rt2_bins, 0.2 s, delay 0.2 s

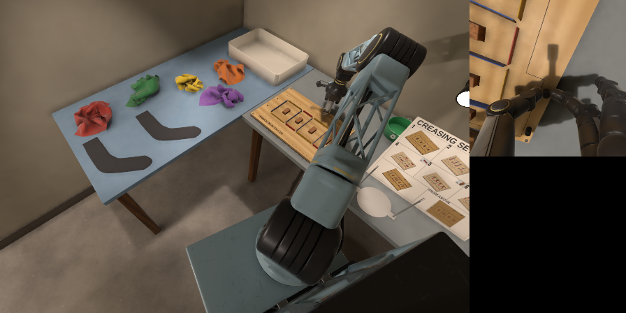R 599 -656 41, -1 1 -100, 57 -82 -1, 12, tips 0 -21 175, 30 96 176, 0 14 177, -30 95 176. Base. Head -25 56. Camera 4 173 922, 50 -23 -83, -42 -91 0

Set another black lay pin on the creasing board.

0 131 123 135 128 128 128 223 128 128 128 128 134 125 128 130 128 128 134 125 128 128 128 128 128
